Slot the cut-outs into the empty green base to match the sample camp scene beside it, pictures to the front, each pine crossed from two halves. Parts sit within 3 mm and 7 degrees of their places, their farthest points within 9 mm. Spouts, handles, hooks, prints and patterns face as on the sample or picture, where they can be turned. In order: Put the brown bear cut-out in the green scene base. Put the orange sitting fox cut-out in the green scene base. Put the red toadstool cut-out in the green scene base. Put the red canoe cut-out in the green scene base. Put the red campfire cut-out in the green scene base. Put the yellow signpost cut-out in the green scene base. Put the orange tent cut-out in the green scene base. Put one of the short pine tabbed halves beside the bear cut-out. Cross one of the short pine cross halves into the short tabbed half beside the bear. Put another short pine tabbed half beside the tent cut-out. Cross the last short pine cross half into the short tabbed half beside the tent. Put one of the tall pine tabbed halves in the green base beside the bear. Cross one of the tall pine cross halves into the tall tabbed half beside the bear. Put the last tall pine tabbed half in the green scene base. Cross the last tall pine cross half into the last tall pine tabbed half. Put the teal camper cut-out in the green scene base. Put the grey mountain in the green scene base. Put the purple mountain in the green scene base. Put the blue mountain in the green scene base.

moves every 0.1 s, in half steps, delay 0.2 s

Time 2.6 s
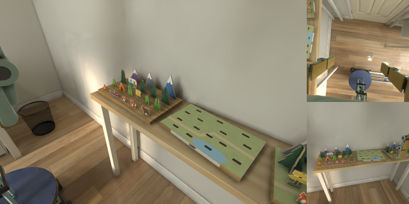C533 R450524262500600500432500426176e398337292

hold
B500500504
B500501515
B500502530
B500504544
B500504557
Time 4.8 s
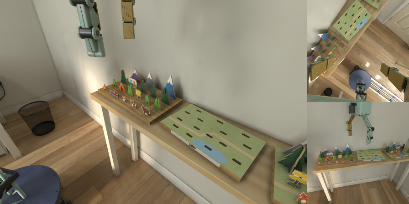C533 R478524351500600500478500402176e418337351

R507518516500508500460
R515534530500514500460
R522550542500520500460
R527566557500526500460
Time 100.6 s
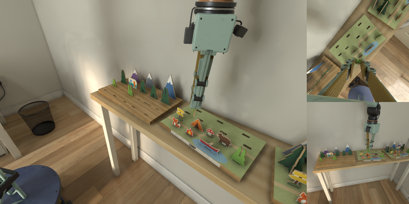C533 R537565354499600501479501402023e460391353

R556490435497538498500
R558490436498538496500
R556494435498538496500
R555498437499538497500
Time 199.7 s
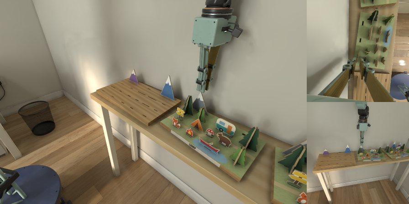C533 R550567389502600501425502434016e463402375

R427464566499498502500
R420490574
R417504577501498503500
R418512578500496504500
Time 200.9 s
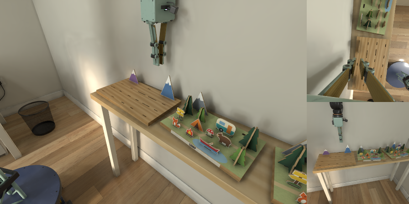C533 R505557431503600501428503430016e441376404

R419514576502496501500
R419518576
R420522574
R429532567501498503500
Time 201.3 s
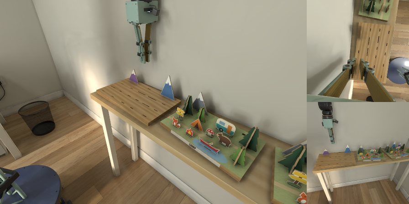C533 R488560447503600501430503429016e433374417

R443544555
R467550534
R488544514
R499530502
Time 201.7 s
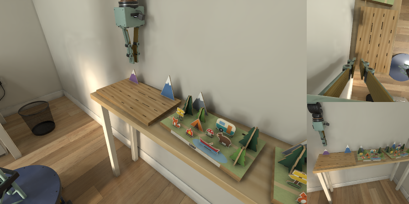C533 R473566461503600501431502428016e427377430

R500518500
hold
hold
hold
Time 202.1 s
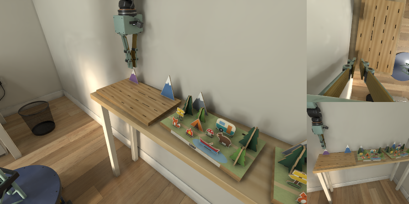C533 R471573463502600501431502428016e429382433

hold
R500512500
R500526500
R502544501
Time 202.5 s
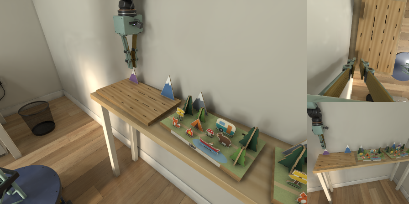C533 R471574463502600502431502428016e429382433

R502552501
R500552500
R500546500
R500532500
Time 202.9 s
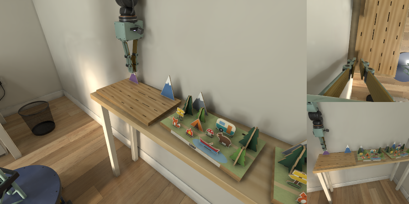C533 R472581463501600501431502428016e432388435

R500520500
hold
hold
hold
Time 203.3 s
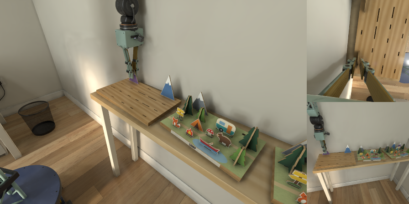C533 R472589463501600501431502428016e435395436

R500500500500500500484
hold
hold
hold
hold
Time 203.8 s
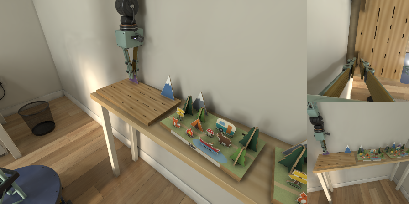C533 R472589463502600502431502428012e435395436

hold
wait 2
R500490500
R500474500
R499450497
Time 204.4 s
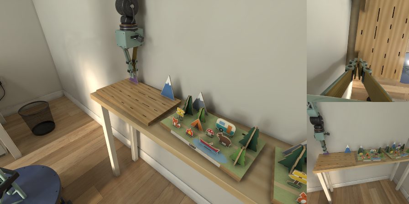C533 R472589463502600502431502428002e435395436

R504430493
R515414478
R532408465
R547416451
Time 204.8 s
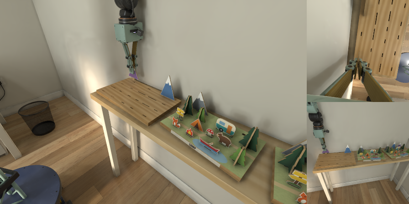C533 R472580463502600502431503428002e432387434

R559430442
R569446432
R573458425499502502500
R577470422
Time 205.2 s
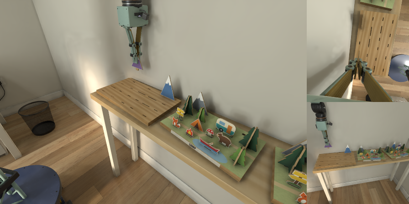C533 R480562453502600502431503428002e430374422

R580476421498502499500
R579484423
R580490421498502496500
R581494420498504496500
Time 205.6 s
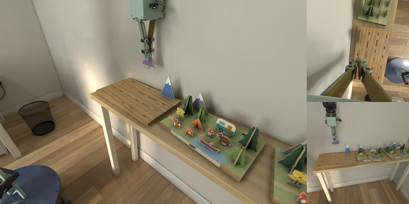C533 R496555438500600503430502428002e437372408

R580498421
R580502421498502499500
R580504421498502499500
R580504421
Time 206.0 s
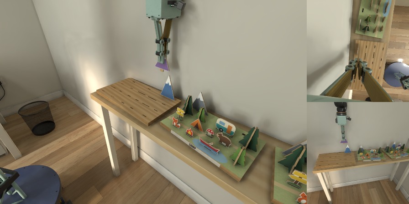C533 R513553421500600502429502430002e444376396

R580506421498504496500
R580508421498504496500
R580508421
R582510422499502497500
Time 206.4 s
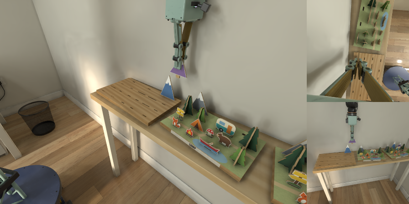C533 R530554405499600502428501431002e452383384

R580508421
R580510421498502496500
R580510421498504496500
R581512424
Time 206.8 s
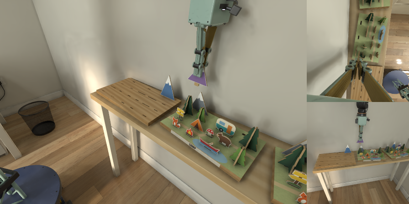C533 R546555388499600502427500432002e459393373

R581516424
R582522422
R579528423499502495500
R577540427
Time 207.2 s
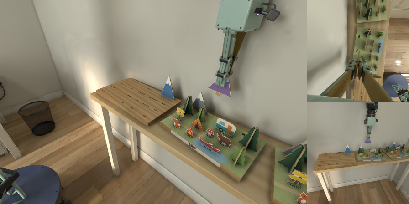C533 R563557372498600501426499433002e466407363

R570550434
R558566448
R543574462
R523568481
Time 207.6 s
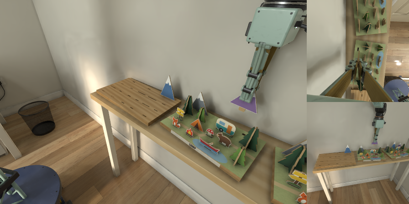C533 R578564357498600501425499434002e473429354

R510552494
R502530504499500497500
R500518504
hold
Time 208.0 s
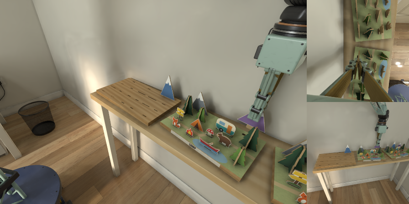C533 R584577351500600501425500434002e476446351

hold
hold
hold
R501512498
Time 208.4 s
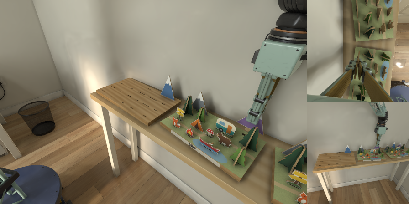C533 R584580352500600501425500434002e476447351

R501522498
R501532498
R500528500
R500526500
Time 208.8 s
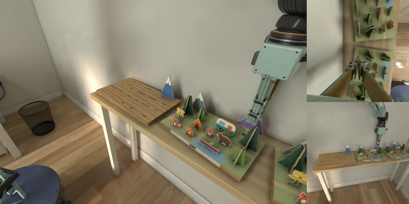C533 R584582351500600501425500434002e476450351

R500524500
R500534500
R500544500
R500524500
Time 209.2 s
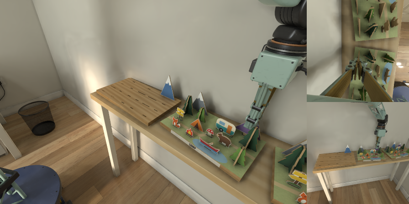C533 R584587351500600501425500434002e476455351

R500504500
R500502500
hold
hold
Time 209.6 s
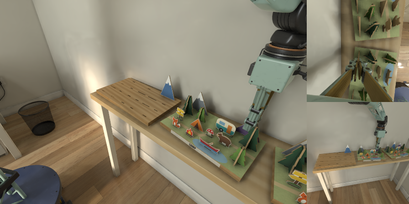C533 R584589352500600501425500434002e476456351

R500500500500500500510
hold
hold
hold
hold
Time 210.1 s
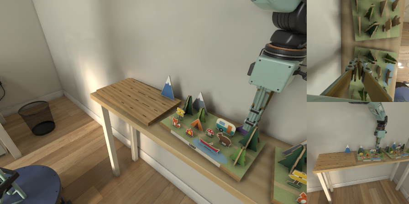C533 R584589352500600501425500434009e476456351

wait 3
R500490500
R500476500
R500450500
R500428500
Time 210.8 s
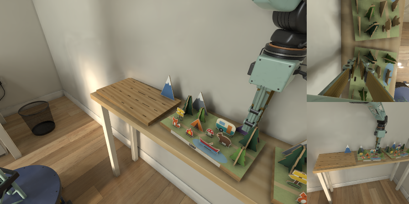C533 R584588352500600501425500434016e476455351

R499404502
R492396507
R478396522499500502500
R463406536
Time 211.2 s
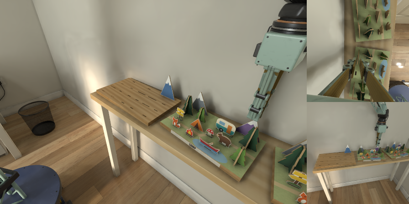C533 R584572352501600501425501434016e475443351

R447426555
R434446566500498504500
R426468577
R424482581500496504500
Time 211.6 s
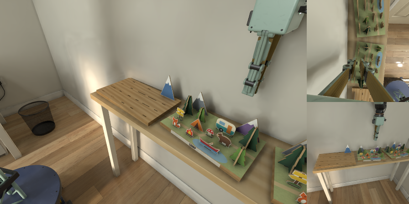C533 R575555360502600500425501434016e470418355

R422494580501496503500
R421496581501496503500
R421496581500496504500
R423496582500496504500
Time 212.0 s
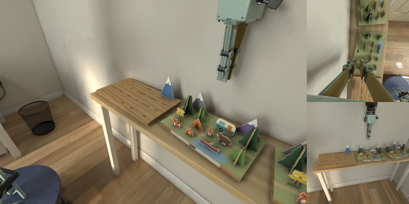C533 R559551377502600500427502432016e463400365

R423496582501496505500
R422496580502496504500
R424498581501496503500
R421502581500496504500
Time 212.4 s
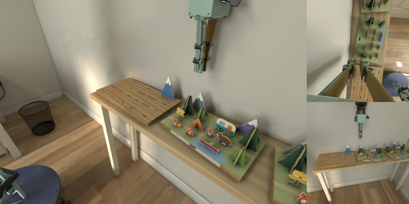C533 R543550393502600500429501430016e456388376

R424512581
R428524576502498504500
R440540565
R454552547501498503500
